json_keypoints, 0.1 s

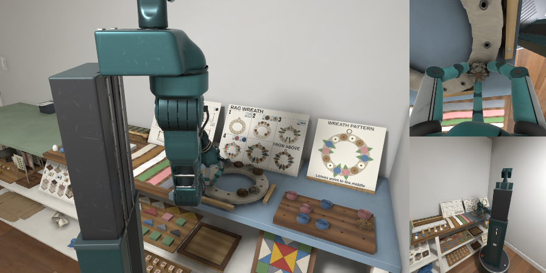R 165 396 912, 0 0 -100, -93 -36 0, 42, tips 0 -28 152, 26 15 152, -26 15 152. Base. Camera 119 -634 1535, 3 93 -38, 100 -3 0
{"arm": {"points": [165.5, 396.0, 1031.8, 194.2, 407.1, 911.8, 136.6, 384.9, 911.8], "thumb": [0.0, -27.8, 151.5], "index": [25.6, 14.8, 151.9], "middle": [-26.1, 15.0, 151.8]}, "base": [0.0, 0.0, 0.000]}

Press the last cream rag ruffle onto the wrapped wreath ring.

{"arm": {"points": [166.0, 395.8, 1047.7, 196.3, 407.1, 927.7, 136.0, 383.8, 927.7], "thumb": [0.0, -29.8, 151.5], "index": [27.6, 15.8, 151.9], "middle": [-26.5, 15.8, 151.7]}}
